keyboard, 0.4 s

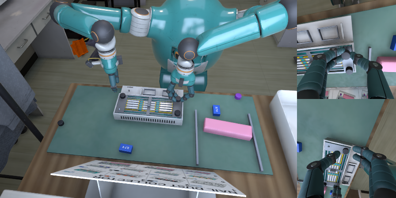R -155 593 587, 0 100 -1, -16 1 99, 30, tips 0 -24 146, 12 23 146, -12 23 147. L 101 645 555, -6 100 -2, 95 6 -32, 11, tips 0 15 145, 12 -12 146, -12 -14 146. Base. Camera 1519, -3 76 65, 100 3 0

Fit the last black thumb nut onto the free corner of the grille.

L> r7 x11
